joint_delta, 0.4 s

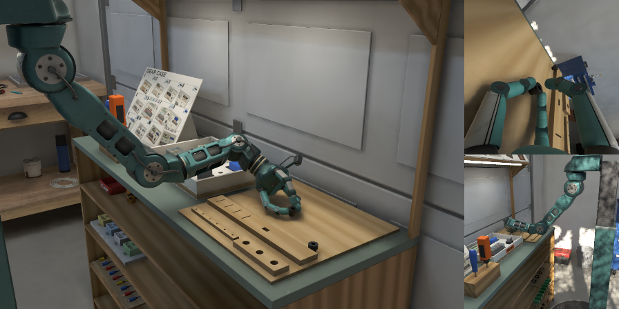R joints 2 32 67 -49 -68 141, 578 -236 881, -16 -94 -30, -88 0 48, 20, tips 0 -20 152, 13 8 151, -16 9 152. Torso joints 615. Base. Camera -148 -1057 1389, 52 79 -32, 83 -56 -1

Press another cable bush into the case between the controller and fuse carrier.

R500500488496508511480t500508497i493496496m509494495 B500500500
